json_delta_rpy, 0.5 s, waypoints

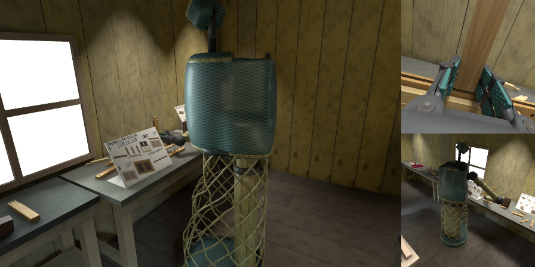R 598 -543 125, 92 -39 1, -39 -92 -1, 40. Base. Camera -145 1305 738, 19 -94 -29, -98 -19 -4

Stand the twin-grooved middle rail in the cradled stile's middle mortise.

{"arm": {"position": {"x": -1.6, "y": 1.1, "z": -16.5}, "rotation": {"roll": 0.7, "pitch": 1.3, "yaw": 0.6}, "grip": 0.27}}
